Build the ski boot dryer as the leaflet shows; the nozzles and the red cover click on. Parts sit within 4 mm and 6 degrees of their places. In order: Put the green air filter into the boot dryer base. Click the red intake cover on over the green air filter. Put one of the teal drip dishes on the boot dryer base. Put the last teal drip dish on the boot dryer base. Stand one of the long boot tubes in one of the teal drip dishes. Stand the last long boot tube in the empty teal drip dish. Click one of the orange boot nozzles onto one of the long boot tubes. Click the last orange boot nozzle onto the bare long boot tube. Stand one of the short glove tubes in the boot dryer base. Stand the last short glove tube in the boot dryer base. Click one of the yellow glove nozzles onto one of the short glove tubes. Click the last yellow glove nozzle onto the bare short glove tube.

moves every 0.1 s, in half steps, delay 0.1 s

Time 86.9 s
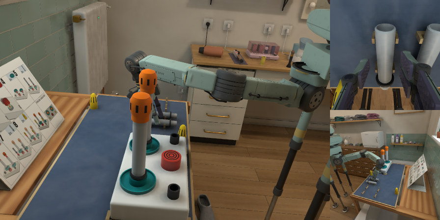C527 R505637496537593498506500600047e559578449

R500514500
R500506500
R500502500
hold
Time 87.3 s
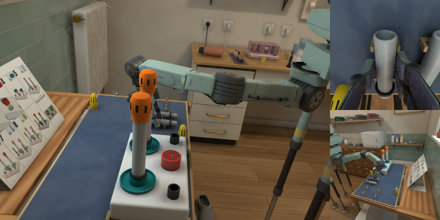C527 R505640496537593498506500600026e558579449

hold
R502474498500500502494
R504446494500498504500
R514422478500492514500
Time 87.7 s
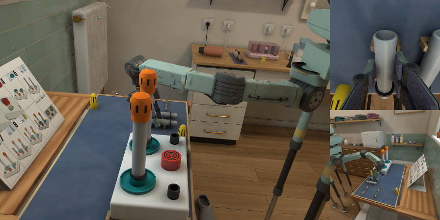C527 R506639496537593498506500600024e559578448

R525416462500484524500
R531414452500480530500
R533418450500480530500
R531426446498480530500
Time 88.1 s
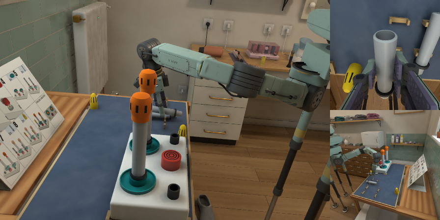C527 R510621489522598500496500600024e569566435

R529432442498480530500e575474431
R523440436496480530500e571492433
R519450430496480528500e565508439
R515454424494480528500e569502445
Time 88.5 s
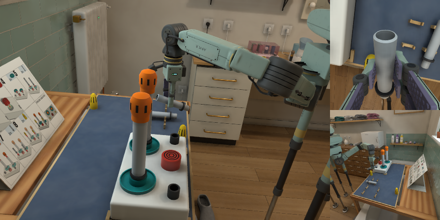C527 R516607477498600500482500598024e586558420

R513460420492480528500e573494453
R511464414490480530500e577490459
R509468412490480528500e565516459
R505472410488478528500e559522463
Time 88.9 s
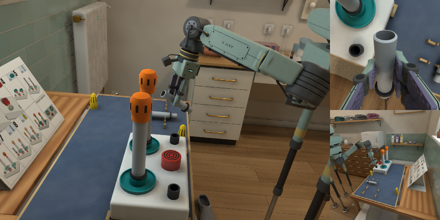C527 R519598460477597493467500594024e602558409

R503476408488478528500
R505478406486478528500
R505480404484480526500
R501482402484480526500
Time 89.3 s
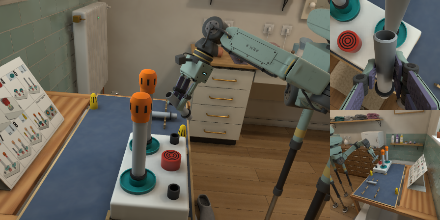C527 R520592438458588477451499587024e619561401

R501484402484478526500
R501488406482478524500
R501490406480480524500
R499492408480480524500
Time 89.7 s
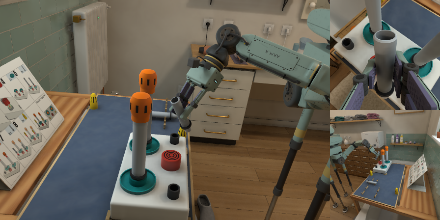C527 R521588417448575459438500579024e631562399

R497498408478480524500
R495506410476482524500
R493516412476484524500
R489530416476484524500
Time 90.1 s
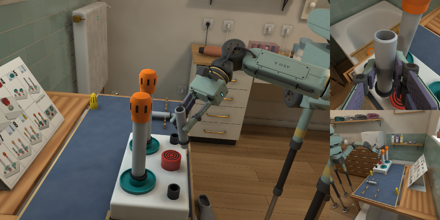C527 R520589398443557441428500569024e637565397

R487544424476486522500
R489552444480488518500e498526492
R494548466486492512500e494518496
R496530486
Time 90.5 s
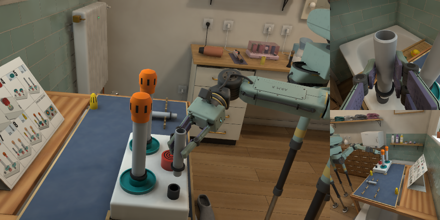C527 R518596384443541429422500563024e637571395

R498512496
hold
hold
hold
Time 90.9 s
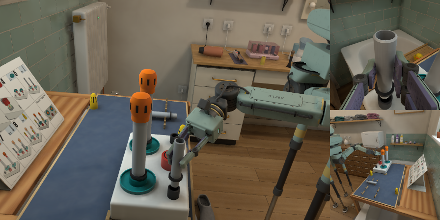C527 R517600383443537427421500562024e637572395

R500504502
R500508502
R500512502
R500512502
R500512502
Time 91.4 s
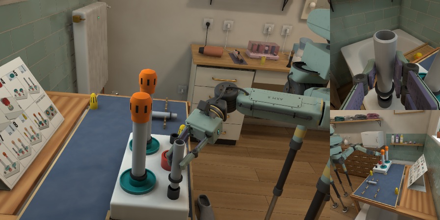C527 R517602383443537427421500562024e636573395

R500512500
R500512500
R500512500
R500512500
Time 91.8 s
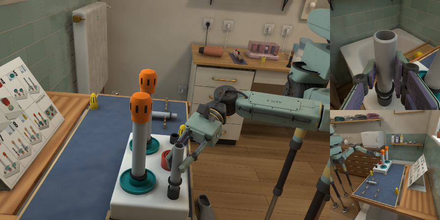C527 R517604383443537427421500562024e636575394

R500512500
R500512500
R500510500
R500510500
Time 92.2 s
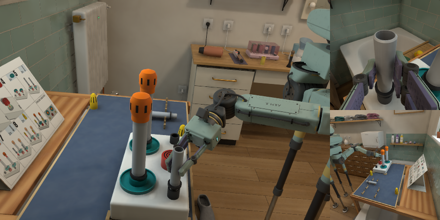C527 R517607383443537427421500562024e636576394

R500512500
R500510500
hold
hold
